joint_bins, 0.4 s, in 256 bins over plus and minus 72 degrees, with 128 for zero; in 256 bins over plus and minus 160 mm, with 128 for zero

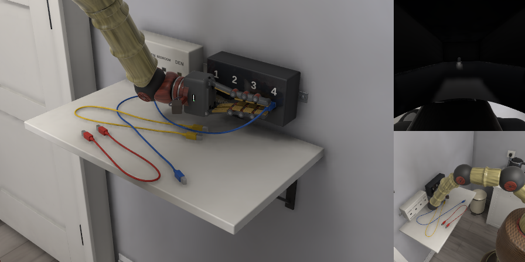R joints -13 61 25 62 -95 87 58, 788 -102 100, 33 -94 0, 1 1 100, 11. Torso joints 281. Camera -1 -715 582, 61 63 -48, 72 -70 0

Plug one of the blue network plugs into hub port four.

128 129 128 127 128 128 128 54 128
